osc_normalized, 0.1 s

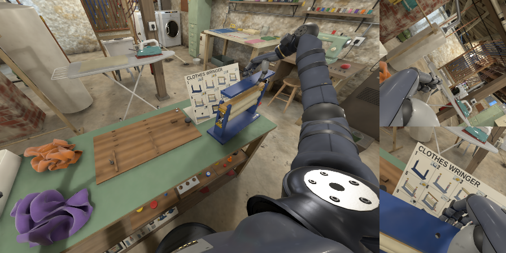R 527 -563 298, -6 24 -97, 97 23 0, 52, tips 15 12 125, 21 79 126, 4 79 126, -12 79 122, -28 79 109. L 415 340 291, 67 -72 17, -73 -68 -3, 96, tips 15 12 123, 21 -106 124, 4 -106 125, -13 -107 122, -28 -104 102. Base. Head -26 46. Camera 124 -36 582, 63 -30 -72, -43 -90 0

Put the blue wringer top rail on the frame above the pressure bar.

[-0.001, 0.001, -0.012, 0.019, 0.006, 0.014, 0.23, 0.000, 0.000, 0.000, 0.000, 0.000, 0.000, 0.000, 0.000, 0.000, 0.000, 0.000, 0.000, 0.000, 0.000, 0.000, 0.000, 0.000, 0.000, 0.000, 0.000, 0.000, -1.00, 0.000, 0.000, 0.000, 0.000, 0.000, 0.000, 0.000, 0.000, 0.000, 0.000, 0.000, 0.000, 0.000, 0.000, 0.000, 0.000, 0.000, 0.000, 0.000, 0.000]
